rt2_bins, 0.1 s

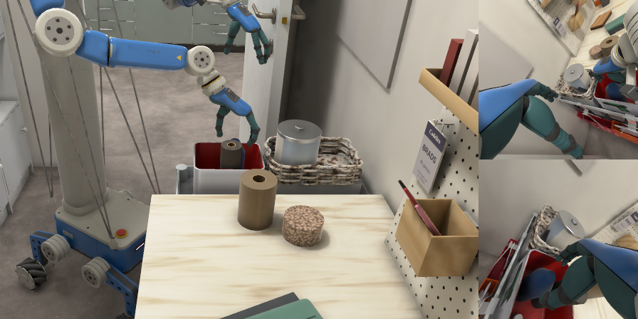R 521 -2 839, 0 0 -100, 98 22 0, 72, tips 15 3 124, 21 91 125, 4 91 125. L 443 159 1003, 0 0 -100, -100 0 0, 96, tips 15 12 123, 21 -106 124, 4 -106 125. Base. Camera 1050 -935 1420, -41 75 -52, 86 51 6

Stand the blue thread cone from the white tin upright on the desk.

0 128 128 120 128 128 128 62 128 128 128 128 128 128 128 128 128 128 128 128 128 128 128 0 128 128 128 128 128 128 128 128 128 128 128 128
